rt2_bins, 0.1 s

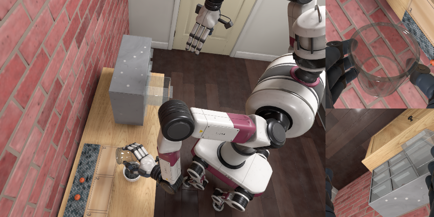R 458 49 501, 0 0 -100, 0 100 0, 126, tips 0 -75 145, 23 74 147, 0 74 147, -23 74 147. L 465 528 157, 97 5 -26, -24 57 -79, 64, tips 0 43 145, 23 -36 146, 0 -38 147, -23 -38 147. Camera 217 742 1040, 26 -49 -84, -80 -59 9

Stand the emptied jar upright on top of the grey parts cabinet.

0 128 128 128 128 128 128 0 128 128 128 128 128 128 128 128 128 128 128 128 133 123 136 114 129 133 156 128 128 128 128 128 128 128 128 128 128 128 128
